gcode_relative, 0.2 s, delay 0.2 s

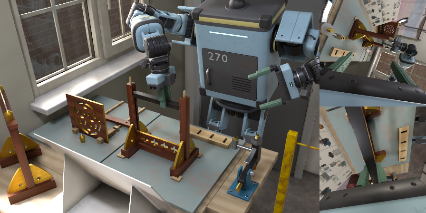R 542 -44 268, 0 14 -99, -100 2 0, 21. L 392 234 313, 38 -83 -40, 16 -37 92, 110. Base. Camera 1386 527 824, -71 -50 -49, -56 83 -5

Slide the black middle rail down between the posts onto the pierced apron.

T1 G91 G1 X-0.2 Y0.3 Z-31.9 A0.0 B0.0 C0.0 S0.5
